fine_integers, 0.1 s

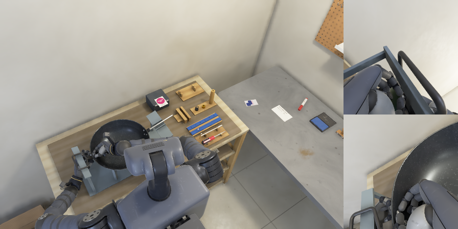R 555 115 177, 15 86 -48, 84 -37 -40, 0, tips 17 34 106, 19 54 108, 6 43 74, -10 40 66, -22 39 60. L 557 117 177, -4 -94 35, -99 -1 -14, 0, tips 17 -36 106, 19 -54 107, 7 -44 65, -10 -43 57, -22 -41 52. Base. Camera -294 184 1478, 52 -34 -78, -52 -85 2
55489,11530,17651,-19415,-9608,-7566,0,1732,3448,10648,1886,5354,10790,618,4334,7384,-966,4035,6564,-2160,3908,5985,55682,11699,17717,8534,-10439,14503,0,1734,-3600,10552,1918,-5433,10741,664,-4411,6502,-975,-4265,5748,-2180,-4136,5239,0,0,0

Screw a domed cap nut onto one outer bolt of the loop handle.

55501,11627,17621,-20205,-6759,-5905,0,1778,3802,10499,1936,5154,10639,613,4343,7250,-966,4035,6466,-2060,3908,5785,55685,11678,17786,8554,-10441,14503,7,1877,-3914,10447,1978,-5075,10547,661,-4414,6495,-979,-4274,5719,-2153,-4145,5251,1,0,4
